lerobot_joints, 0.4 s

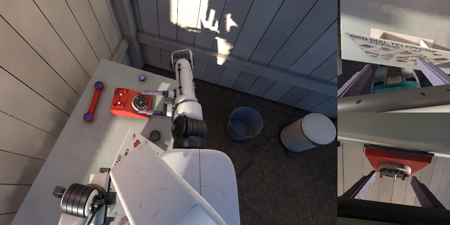R joints 31 82 -132 101 -84 -100 -15, 269 -493 79, 100 -6 -3, 6 100 2, 99. L joints 111 8 -82 106 -67 94 -80, 302 -32 317, 0 0 -100, 0 -100 0, 128. Torso joints 388. Base. Camera 101 -59 1058, 2 -36 -93, -100 -3 -1
{"right_j1.pos": 31.3, "right_j2.pos": 81.9, "right_j3.pos": -131.6, "right_j4.pos": 100.7, "right_j5.pos": -84.1, "right_j6.pos": -100.3, "right_j7.pos": -15.2, "right_grip.pos": 78, "left_j1.pos": 111.4, "left_j2.pos": 8.1, "left_j3.pos": -82.4, "left_j4.pos": 106.0, "left_j5.pos": -66.6, "left_j6.pos": 93.8, "left_j7.pos": -79.8, "left_grip.pos": 100, "t1.pos": 387.6, "forward.pos": 0.0, "left.pos": 0.0, "turn_left.pos": 0.0}

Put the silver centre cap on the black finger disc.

{"right_j1.pos": 31.3, "right_j2.pos": 85.5, "right_j3.pos": -131.9, "right_j4.pos": 104.2, "right_j5.pos": -86.6, "right_j6.pos": -100.0, "right_j7.pos": -16.0, "right_grip.pos": 78, "left_j1.pos": 111.4, "left_j2.pos": 8.1, "left_j3.pos": -82.4, "left_j4.pos": 106.1, "left_j5.pos": -66.6, "left_j6.pos": 93.8, "left_j7.pos": -79.8, "left_grip.pos": 100, "t1.pos": 387.8, "forward.pos": -0.2, "left.pos": 0.1, "turn_left.pos": 0.0}
